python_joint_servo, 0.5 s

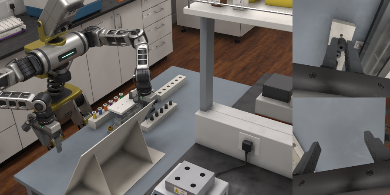R joints 121 78 -123 110 -85 86 -59, 380 -380 121, 0 0 -100, -100 0 0, 80. L joints 98 12 -110 68 -76 76 -38, 532 57 77, 0 0 -100, -100 0 0, 15. Torso joints 412. Base. Camera 1506 -1112 1071, -55 66 -51, 79 60 -7
right.servo_j([2.120, 1.356, -2.144, 1.927, -1.477, 1.504, -1.031])
right.gripper.move(0.080)
left.servo_j([1.703, 0.216, -1.914, 1.178, -1.327, 1.330, -0.659])
left.gripper.move(0.015)
torso.move(0.412)
base.move(0.000, 0.000, 0.000)

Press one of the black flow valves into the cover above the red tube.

right.servo_j([2.116, 1.356, -2.146, 1.928, -1.480, 1.498, -1.031])
right.gripper.move(0.081)
left.servo_j([1.912, 0.434, -1.862, 1.468, -1.250, 1.465, -0.600])
left.gripper.move(0.007)
torso.move(0.414)
